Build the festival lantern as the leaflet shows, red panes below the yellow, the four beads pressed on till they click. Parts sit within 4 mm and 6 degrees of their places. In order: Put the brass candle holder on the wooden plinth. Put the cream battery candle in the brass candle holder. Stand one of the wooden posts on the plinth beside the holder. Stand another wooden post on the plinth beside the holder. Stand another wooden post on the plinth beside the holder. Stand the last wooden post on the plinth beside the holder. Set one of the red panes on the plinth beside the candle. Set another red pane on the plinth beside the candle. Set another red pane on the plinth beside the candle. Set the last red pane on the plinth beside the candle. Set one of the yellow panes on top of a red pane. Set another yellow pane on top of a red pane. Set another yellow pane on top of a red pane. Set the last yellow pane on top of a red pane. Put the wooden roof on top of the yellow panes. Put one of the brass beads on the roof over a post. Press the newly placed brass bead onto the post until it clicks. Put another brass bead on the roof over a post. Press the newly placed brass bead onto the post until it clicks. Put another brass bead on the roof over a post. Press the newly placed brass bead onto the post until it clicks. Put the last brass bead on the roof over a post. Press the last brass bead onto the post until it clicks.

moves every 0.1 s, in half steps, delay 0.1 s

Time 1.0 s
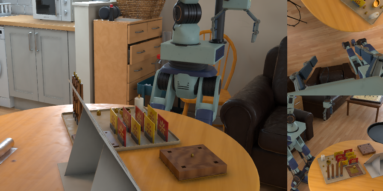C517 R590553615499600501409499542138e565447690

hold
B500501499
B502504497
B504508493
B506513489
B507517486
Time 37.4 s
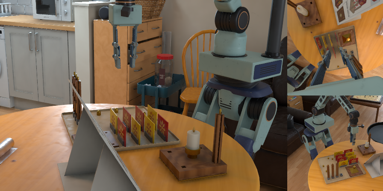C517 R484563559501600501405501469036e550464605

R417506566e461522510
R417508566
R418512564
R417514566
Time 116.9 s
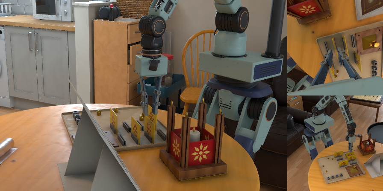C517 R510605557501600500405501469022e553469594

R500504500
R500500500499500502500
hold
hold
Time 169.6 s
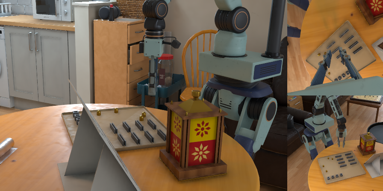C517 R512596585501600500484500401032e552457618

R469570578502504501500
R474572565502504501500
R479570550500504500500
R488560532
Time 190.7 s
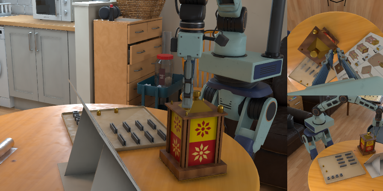C517 R533577492500600501480501402016e563486571

R500522500
R500512500
hold
hold
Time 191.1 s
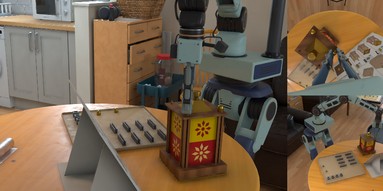C517 R533579492500600501480501402016e562486571

R500502500500500500510
R500502500500500500509
hold
hold
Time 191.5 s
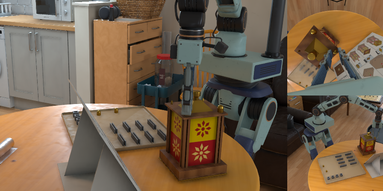C517 R533580492500600501480501402025e562487571

R500492500
R500478500
R500474500500500500475
hold
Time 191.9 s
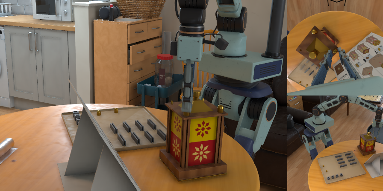C517 R533576492500600501480501402019e563485571

hold
hold
hold
hold
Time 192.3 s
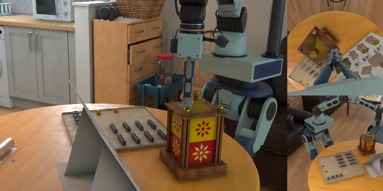C517 R533576492500600501480501402000e563485571

R500506500
R500514500
R500520500
R500524500
R500528500
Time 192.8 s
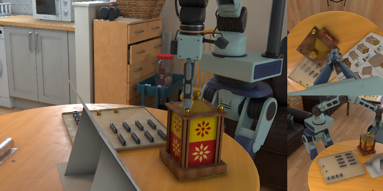C517 R533577492500600500480500402000e562486571

R501528503
hold
hold
hold
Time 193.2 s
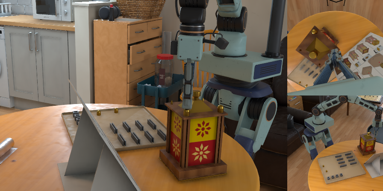C517 R533577492499600500480500402000e562486571

R500518500
R500510500
R500502500
R502494501500500500519
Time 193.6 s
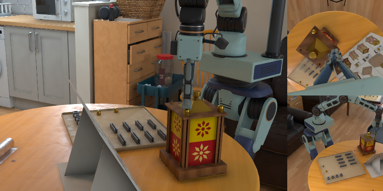C517 R533577492500600501480501402000e562486571

R500492500
hold
hold
R500504500
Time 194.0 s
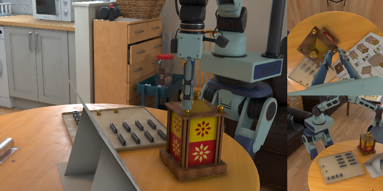C517 R533576492500600501480501402025e563485572

R500516500
R500526500
R500520500
R500506500
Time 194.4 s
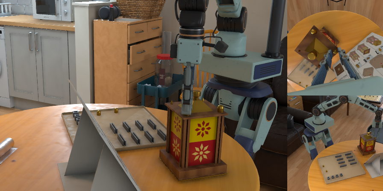C517 R533580492500600501480501402025e562486571

hold
R500500500500500500475
hold
hold
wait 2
